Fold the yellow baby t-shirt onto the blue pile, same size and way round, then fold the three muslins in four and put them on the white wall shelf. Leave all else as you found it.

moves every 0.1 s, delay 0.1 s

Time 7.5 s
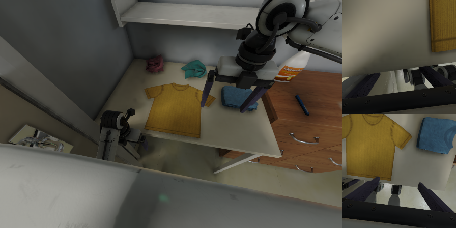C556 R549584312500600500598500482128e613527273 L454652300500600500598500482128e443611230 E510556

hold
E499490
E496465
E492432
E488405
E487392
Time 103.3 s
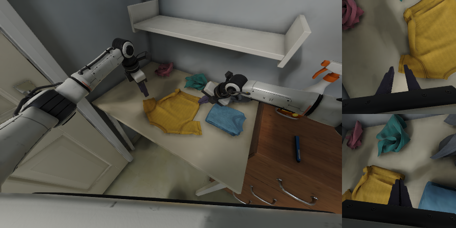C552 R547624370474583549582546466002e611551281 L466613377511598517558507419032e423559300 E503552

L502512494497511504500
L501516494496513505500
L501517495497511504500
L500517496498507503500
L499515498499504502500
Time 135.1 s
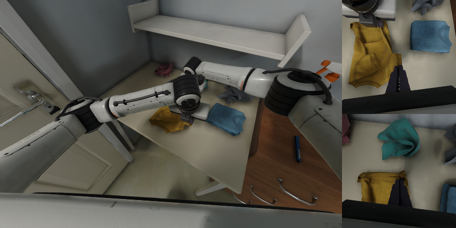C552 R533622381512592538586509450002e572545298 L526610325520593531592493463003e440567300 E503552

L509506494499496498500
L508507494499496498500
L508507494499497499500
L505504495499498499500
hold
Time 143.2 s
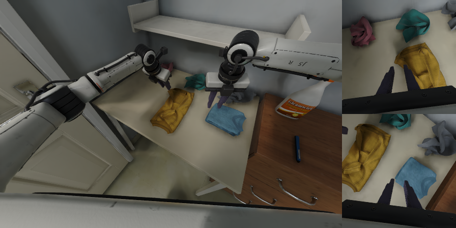C552 R553597335507598517599494491032e611527282 L497609387527587542584501445031e430557302 E503552

R506499485496497499500 L507503510
hold
hold
hold
L502504505501500500500
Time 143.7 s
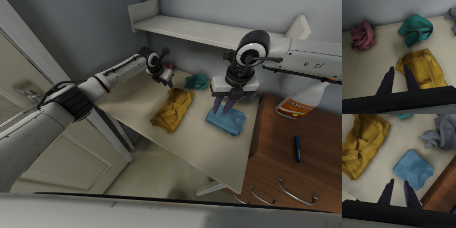C552 R556596328508599512600493496032e614527280 L500611392528585545585500447031e435558303 E503552

L503507510502500499500
L504509511502500498500
R500500500 L505510512502500498497
L504513510503500499500
L503514508503499499500
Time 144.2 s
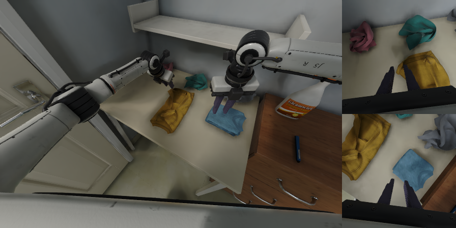C552 R556596328508599512600493496032e614527280 L502615397530583547585500447031e440559303 E503552

L501515505502499499500
L501514501501500499500
L500513500
L499511500501500500500
L500507500
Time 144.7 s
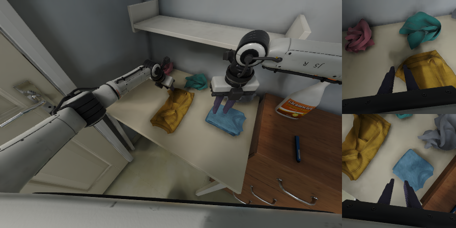C552 R556596328508599512600493496032e614527280 L503623399531581550585500447028e443562302 E503552

hold
hold
hold
L500501501
L501502501
L502502502
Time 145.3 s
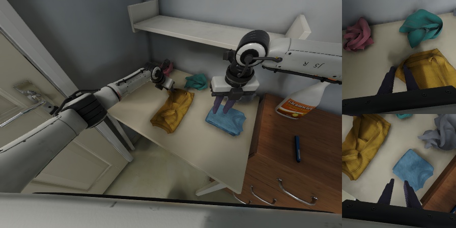C552 R556596328508599512600493496032e614527280 L503625399531581550585500447028e443563301 E503552

L501502502
L501502501
L500503501500500500490
L500503501500500500490
L500503501500500500490
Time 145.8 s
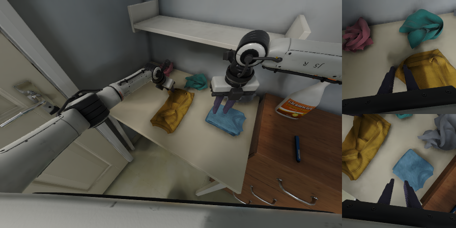C552 R556596328508599512600493496032e614527280 L503625400531581550585500447028e445563301 E503552

L500504501
hold
L499504500499500501504
L499504500499500501497
L500504500
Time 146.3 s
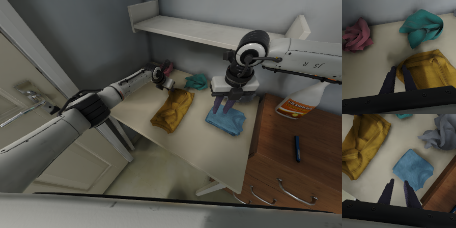C552 R556596328508599512600493496032e614527280 L504625400532581550585500447022e446563302 E503552

hold
hold
L499505501500499500493
hold
L499505500500500501503
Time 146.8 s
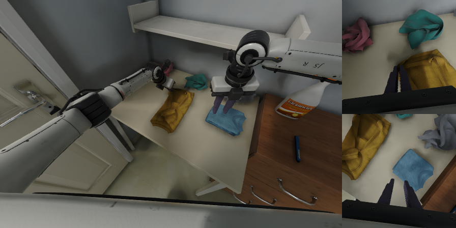C552 R556596328508599512600493496032e614527280 L504625401532580550585500447006e446562302 E503552

hold
L499505500499500501495
L499505500499500500495
L499505499500500500495
L499505500500500501495
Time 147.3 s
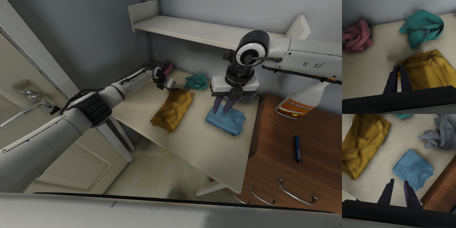C552 R556596328508599512600493496032e614527280 L504625401532581550585500447009e447562302 E503552

L500506500499500501500
hold
hold
hold
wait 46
L499498500500500500500
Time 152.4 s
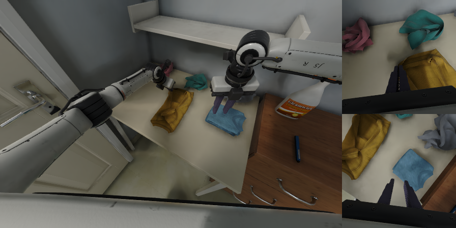C552 R556596328508599512600493496032e614527280 L504626401531581550585500447003e447562302 E503552

L499495499
L500493498501500500500
L501490498501500499500
L501490499501500499500
L502490500
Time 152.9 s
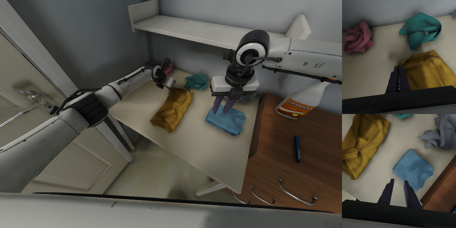C552 R556596328508599512600493496032e614527280 L504623400532580551585500447003e443562302 E503552

L505493500502499500500
L508495500502498501500
L513497499502498502500
L516497500503498502500
L515499499503498502500
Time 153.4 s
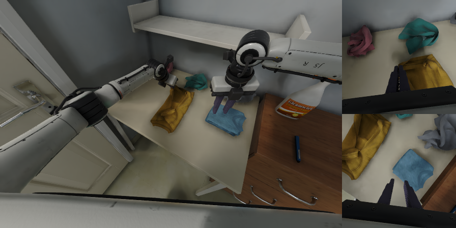C552 R556596328508599512600493496032e614527280 L508618400530578554586503449003e444562302 E503552

L512500499502497502500
L511502498502498502500
L510504498502498502500
L509506498502498501500
L508506497
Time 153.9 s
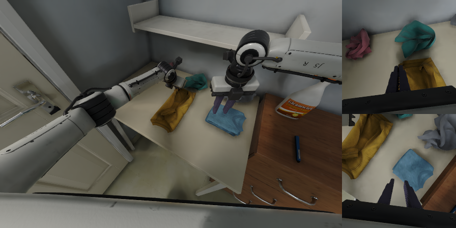C552 R556596328508599512600493496032e614527280 L515619399524577559588508453003e451562301 E503552

L507507497501499501500
L505507498
L503504499501499501500
hold
hold
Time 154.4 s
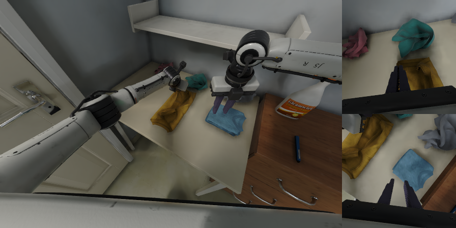C552 R556596328508599512600493496032e614527280 L518622398522576561589511455003e454563300 E503552

L500500500
hold
L501501500
L501503500500500500513
L502503499
L502502499500500500519
L502501498
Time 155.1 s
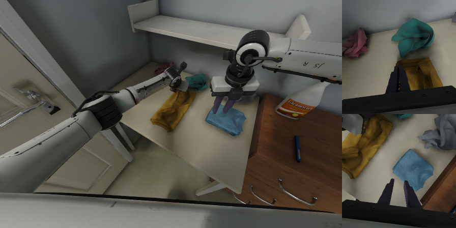C552 R556596328508599512600493496032e614527280 L519623398522576561589511455003e455563300 E503552

L503500498500500500517
L505500497
L507500495500501499500
L509500494499504495500
L509500495499507492506
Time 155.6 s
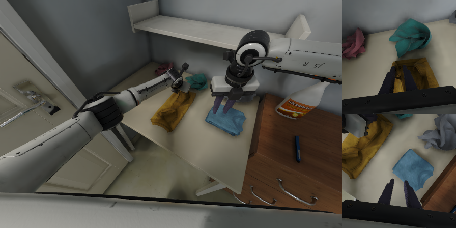C552 R556596328508599512600493496032e614527280 L521623396523576561589510455024e455564300 E503552

L508499495499505494500
L509497494500502497504
L507493494500500499500
L503490494e495495503
L500485494
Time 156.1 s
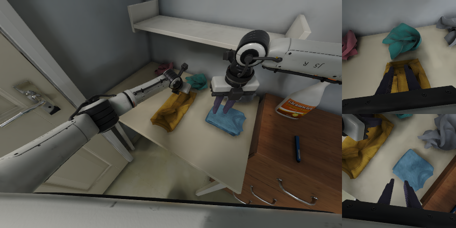C552 R556596328508599512600493496032e614527280 L525622393533574558586502449034e451566300 E503552

L498484495
L498490497
hold
hold
hold
hold
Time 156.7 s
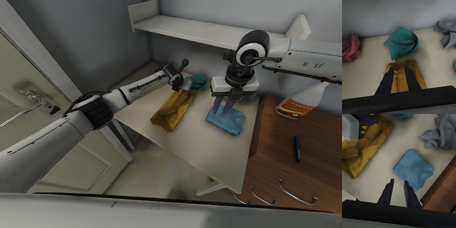C552 R556597328508599512600493496032e614527280 L525616391533574558586502449034e447564301 E503552

L504502504500501500504
L507504507500501499509
L508506508499501499500
L506508508499502499500
L505509506
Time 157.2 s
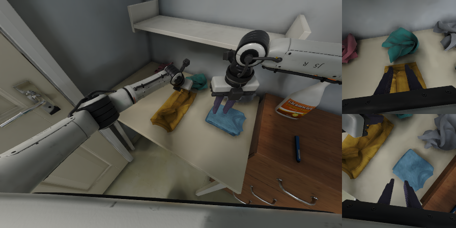C552 R556597328508599512600493496032e614527280 L528618393534574557585501448038e452563300 E503552

L503511503
L501511502
L500510501
L500506500
hold
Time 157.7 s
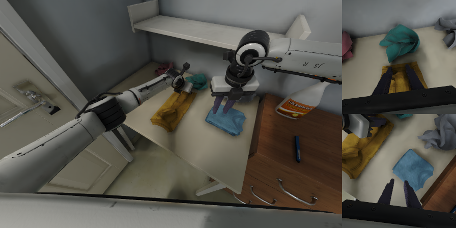C552 R556596328508599512600493496032e614527280 L529624395535574557585500447043e458564299 E503552

hold
hold
hold
L500501501
L501502501
L501502501
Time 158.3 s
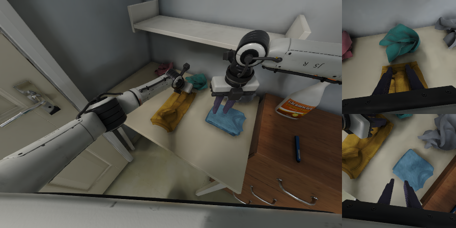C552 R556596328508599512600493496032e614527280 L529624395535574557585500447043e458564299 E503552

L501502501
L501502502
hold
L500502500500500500494
L500502500
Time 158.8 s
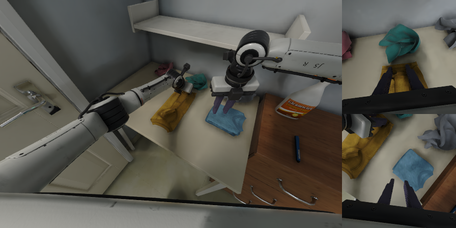C552 R556597328508599512600493496032e614527280 L530624396535574557585500447043e460563299 E503552

L500502500499500500494
L500503501
hold
L501502500500500500500
L500503500500500500495
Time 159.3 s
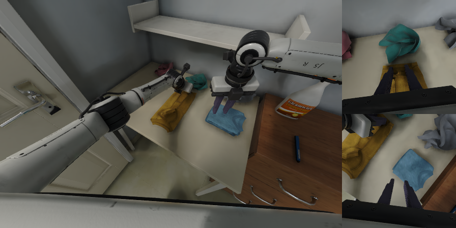C552 R556596328508599512600493496032e614527280 L530624396536574557585500447037e461563299 E503552

hold
L500504500
hold
hold
L500504500
L501504500499500500495
